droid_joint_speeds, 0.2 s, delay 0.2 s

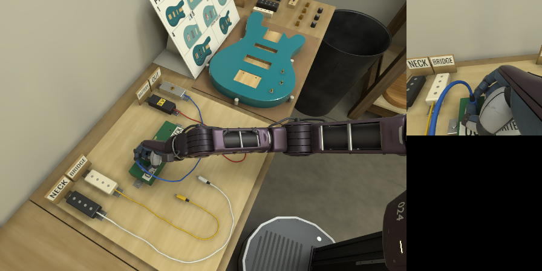R joints 43 8 -37 74 12 -52 81, 666 16 47, 33 63 -70, 89 -46 0, 2, tips 16 28 90, 16 48 92, 5 38 53, -9 36 47, -18 35 43. Torso joints 712. Base. Camera 414 196 656, 18 -48 -86, -93 -38 1

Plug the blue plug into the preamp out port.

[-0.01, -0.01, 0.00, -0.04, -0.01, 0.04, 0.00, 1.00, 0.000, 0.000, 0.000, -0.001, -0.005, 0.000, 0.000, 0.000, 0.000, 0.000, 0.000, 0.000, 0.000, 0.000, 0.000, 0.000, 0.000, 0.000, 0.00]
